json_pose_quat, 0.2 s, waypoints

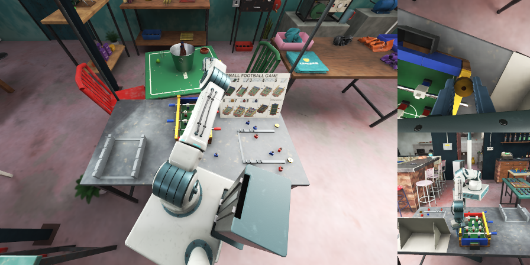R 202 -677 113, 0 0 -100, -68 -74 0, 25. Base. Head -67 56. Camera -49 84 812, 22 -51 -83, -92 -39 0
{"arm": {"position": [0.202, -0.677, 0.113], "rotation": [0.001, 0.931, -0.364, 0.003], "gripper": 0.025}, "base": [0.000, 0.000, 0.000], "head": [-1.174, 0.979]}

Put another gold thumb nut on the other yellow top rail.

{"arm": {"position": [0.202, -0.678, 0.101], "gripper": 0.016}, "base": [-0.001, 0.000, 0.000], "head": [-1.173, 0.978]}
